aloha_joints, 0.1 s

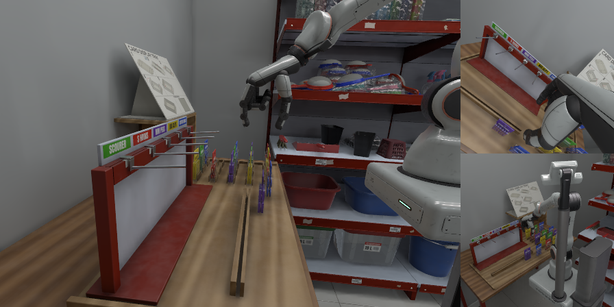R joints 23 -14 135 27 32 -62, 497 -99 275, 3 -2 -100, 100 7 3, 48, tips 21 19 177, 21 114 178, 9 62 105, -14 57 94, -30 56 85. Torso joints 588. Base. Camera 518 644 356, 9 -97 -24, -99 -10 4
[0.394, -0.251, 2.363, 0.470, 0.551, -1.083, 0.35, 0.021, 0.019, 0.177, 0.021, 0.114, 0.178, 0.009, 0.062, 0.105, -0.014, 0.057, 0.094, -0.030, 0.056, 0.085, 0.588, 0.000, 0.000, 0.000]

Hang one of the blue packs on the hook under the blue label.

[0.361, -0.282, 2.408, 0.247, 0.436, -0.661, 0.35, 0.021, 0.018, 0.177, 0.021, 0.114, 0.178, 0.009, 0.062, 0.105, -0.014, 0.057, 0.094, -0.030, 0.056, 0.085, 0.588, 0.000, 0.000, 0.000]
